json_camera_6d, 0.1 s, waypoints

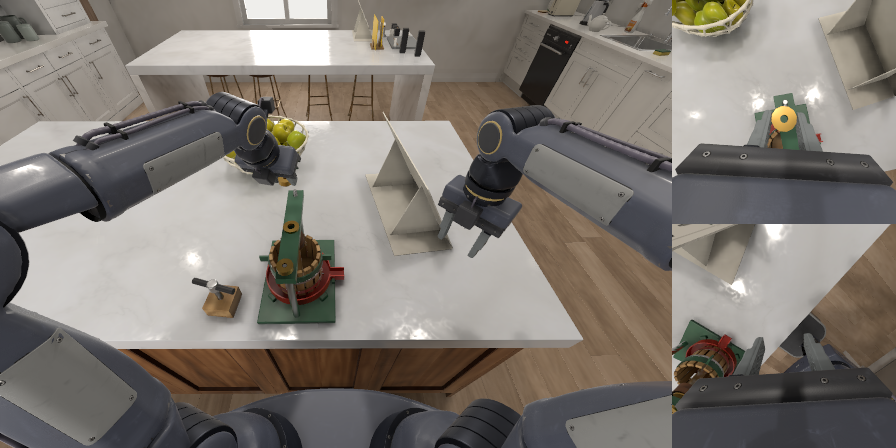R 238 34 521, 0 68 73, 70 52 -49, 53. L -118 -104 611, 13 21 97, 97 17 -17, 32. Base. Head 0 47. Camera 682, 0 -68 -73
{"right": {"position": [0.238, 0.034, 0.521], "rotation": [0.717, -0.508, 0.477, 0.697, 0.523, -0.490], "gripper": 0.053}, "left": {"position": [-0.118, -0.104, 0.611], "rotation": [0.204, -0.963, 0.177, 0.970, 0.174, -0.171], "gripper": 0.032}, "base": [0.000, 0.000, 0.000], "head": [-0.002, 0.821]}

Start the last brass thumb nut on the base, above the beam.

{"right": {"position": [0.238, 0.034, 0.520], "rotation": [0.723, -0.507, 0.470, 0.691, 0.527, -0.495], "gripper": 0.053}, "left": {"position": [-0.112, -0.104, 0.631], "rotation": [0.201, -0.964, 0.173, 0.971, 0.173, -0.168], "gripper": 0.000}, "base": [0.000, 0.000, 0.000], "head": [0.012, 0.821]}
